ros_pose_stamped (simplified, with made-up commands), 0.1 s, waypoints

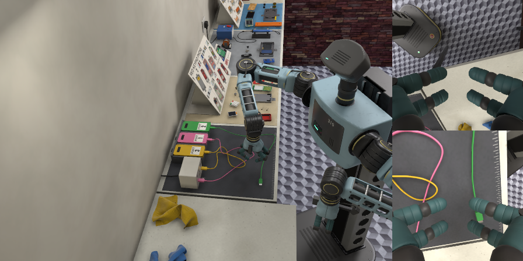R 350 -165 69, -1 -2 -100, -72 69 -1, 26, tips 19 -21 109, 19 21 109, -19 21 109, -19 -21 109. L 313 318 200, 0 0 -100, 70 71 0, 26, tips 19 21 109, 19 -21 109, -19 -21 109, -19 21 109. Base. Camera 844 914 1321, -17 -73 -66, -94 31 -11
right_pose: {position: {x: 0.3498, y: -0.1654, z: 0.0693}, orientation: {x: 0.393, y: -0.919, z: 0.008, w: 0.009}}
right_gripper: {position: 0.0260}
right_thumb: {thumb_x: 0.0186, thumb_y: -0.0207, thumb_z: 0.1092}
right_index: {index_x: 0.0186, index_y: 0.0214, index_z: 0.1087}
right_middle: {middle_x: -0.0186, middle_y: 0.0212, middle_z: 0.1091}
right_ring: {ring_x: -0.0186, ring_y: -0.0214, ring_z: 0.1090}
left_pose: {position: {x: 0.3125, y: 0.3177, z: 0.2004}, orientation: {x: 0.381, y: 0.925, z: 0.001, w: 0.002}}
left_gripper: {position: 0.0257}
left_thumb: {thumb_x: 0.0186, thumb_y: 0.0211, thumb_z: 0.1090}
left_index: {index_x: 0.0186, index_y: -0.0207, index_z: 0.1091}
left_middle: {middle_x: -0.0186, middle_y: -0.0207, middle_z: 0.1089}
left_ring: {ring_x: -0.0186, ring_y: 0.0209, ring_z: 0.1091}
base: {forward: 0.0000, left: 0.0000, turn_left: 0.000}

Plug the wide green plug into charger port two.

right_pose: {position: {x: 0.3395, y: -0.1173, z: 0.0469}, orientation: {x: 0.504, y: -0.864, z: 0.007, w: 0.012}}
right_gripper: {position: 0.0261}
right_thumb: {thumb_x: 0.0186, thumb_y: -0.0208, thumb_z: 0.1092}
right_index: {index_x: 0.0186, index_y: 0.0215, index_z: 0.1086}
right_middle: {middle_x: -0.0186, middle_y: 0.0207, middle_z: 0.1090}
right_ring: {ring_x: -0.0186, ring_y: -0.0214, ring_z: 0.1089}
left_pose: {position: {x: 0.3125, y: 0.3180, z: 0.2004}, orientation: {x: 0.381, y: 0.925, z: 0.000, w: 0.002}}
left_gripper: {position: 0.0254}
left_thumb: {thumb_x: 0.0186, thumb_y: 0.0208, thumb_z: 0.1089}
left_index: {index_x: 0.0186, index_y: -0.0202, index_z: 0.1089}
left_middle: {middle_x: -0.0186, middle_y: -0.0203, middle_z: 0.1086}
left_ring: {ring_x: -0.0186, ring_y: 0.0205, ring_z: 0.1091}
base: {forward: -0.0002, left: 0.0001, turn_left: 0.000}
